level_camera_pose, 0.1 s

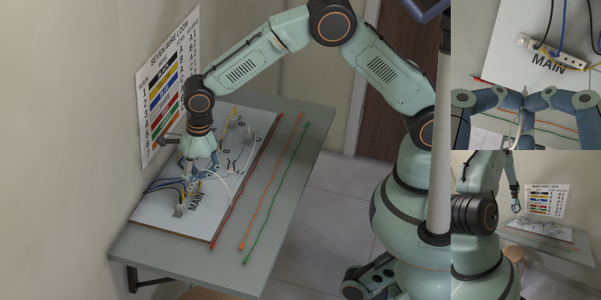R -53 1116 1337, -2 100 0, 47 1 88, 2, tips 0 -11 133, 6 4 131, -7 5 133. Base. Camera 1254, 1 61 79, 100 -2 0
R487779584498600500547501588002t500500500i500500500m500500500 B500500500

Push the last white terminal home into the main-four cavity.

R487779591497600501576501565000t500509494i491495493m511492490
